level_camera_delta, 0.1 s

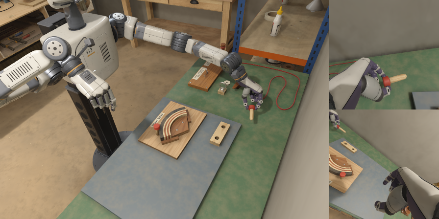R -252 516 565, 0 100 0, 84 0 -54, 31, tips 15 15 124, 15 79 126, 7 44 74, -10 40 66, -21 39 60. L 316 763 747, -6 93 -37, -98 2 22, 9, tips 15 -30 124, 15 -66 125, 6 -44 71, -10 -40 63, -21 -40 57. Base. Camera 831, -7 70 71, 99 10 0

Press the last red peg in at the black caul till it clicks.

R500500500500500500499m500500500r500500499l500500500 L468473503513509489491t502477491i504523491m500500498r500500498l500500498 B500500500
